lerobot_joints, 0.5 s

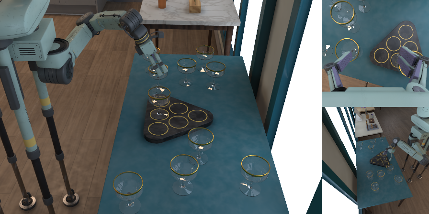R joints -80 93 61 133 -87 -97 118, 641 101 190, 46 8 -88, 18 -98 0, 114. Torso joints 582. Base. Camera 575 -1188 933, 4 80 -60, 100 -5 1
{"j1.pos": -79.8, "j2.pos": 93.2, "j3.pos": 60.6, "j4.pos": 132.6, "j5.pos": -87.3, "j6.pos": -96.5, "j7.pos": 118.0, "grip.pos": 95, "t1.pos": 581.9, "forward.pos": 0.0, "left.pos": 0.0, "turn_left.pos": 0.0}

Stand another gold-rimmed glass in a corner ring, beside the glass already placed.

{"j1.pos": -86.5, "j2.pos": 94.7, "j3.pos": 65.9, "j4.pos": 129.0, "j5.pos": -81.7, "j6.pos": -97.7, "j7.pos": 107.9, "grip.pos": 95, "t1.pos": 581.5, "forward.pos": -0.1, "left.pos": 0.0, "turn_left.pos": 0.0}
